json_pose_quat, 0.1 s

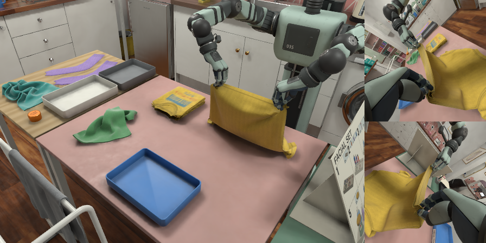R 626 -117 1033, -1 1 -100, 27 96 1, 0, tips 14 36 102, 19 49 105, 4 49 105, -10 43 103. L 626 134 1034, -1 0 -100, -26 96 0, 0, tips 9 -45 99, 18 -41 104, 2 -50 107, -10 -41 102. Base. Camera 1440 357 1534, -63 -50 -59, -62 78 0
{"right": {"position": [0.626, -0.117, 1.033], "rotation": [0.003, -0.135, -0.991, -0.004], "gripper": 0.000, "thumb": [0.014, 0.036, 0.102], "index": [0.019, 0.049, 0.105], "middle": [0.004, 0.049, 0.105], "ring": [-0.010, 0.043, 0.103]}, "left": {"position": [0.626, 0.134, 1.034], "rotation": [0.005, 0.133, -0.991, -0.001], "gripper": 0.000, "thumb": [0.009, -0.045, 0.099], "index": [0.018, -0.041, 0.104], "middle": [0.002, -0.050, 0.107], "ring": [-0.010, -0.041, 0.102]}, "base": [0.000, 0.000, 0.000]}

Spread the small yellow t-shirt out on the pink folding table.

{"right": {"position": [0.618, -0.117, 1.033], "rotation": [0.004, -0.135, -0.991, -0.003], "thumb": [0.017, 0.063, 0.087], "index": [0.017, 0.029, 0.096], "middle": [0.004, 0.038, 0.100], "ring": [-0.010, 0.043, 0.102]}, "left": {"position": [0.619, 0.134, 1.034], "thumb": [0.017, -0.065, 0.086], "index": [0.016, -0.026, 0.096], "middle": [0.004, -0.036, 0.099]}, "base": [0.007, 0.000, 0.000]}
